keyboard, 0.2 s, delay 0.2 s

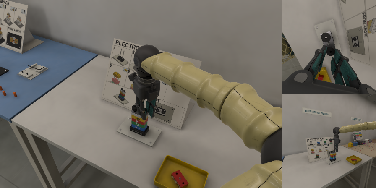R 22 602 618, 0 100 0, 89 0 46, 24. Base. Camera 744, 0 64 77, 100 -1 0

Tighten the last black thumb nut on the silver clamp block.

> a1 w1 e1 z15
